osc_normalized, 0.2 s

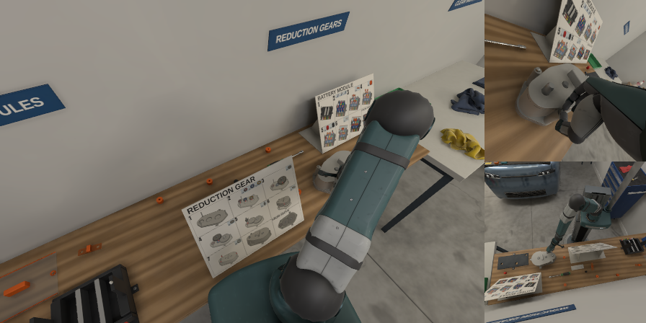R 405 -396 75, 1 -2 -100, 64 -77 2, 0, tips 17 35 107, 19 55 108, 7 44 72. Base. Head -17 50. Camera 13 150 853, 62 -19 -76, -29 -96 0

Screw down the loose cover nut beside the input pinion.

[0.000, 0.000, 0.000, 0.000, 0.000, 0.000, 0.95, -0.002, -0.047, 0.007, -0.010, 0.058, 0.012, 0.000, 0.000, 0.000, 0.000, 0.000, 0.000, 0.000, 0.000]
